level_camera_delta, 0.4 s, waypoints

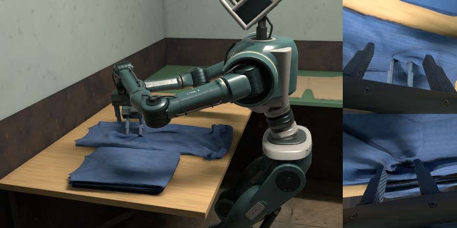R -177 658 1673, -5 75 -66, 100 2 -5, 44. L -176 560 1559, 4 99 17, -98 0 22, 79. Base. Camera 1489, -1 33 94, 100 3 0

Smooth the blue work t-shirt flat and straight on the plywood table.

R498500499500500499486 L500500500500500500500 B500500500
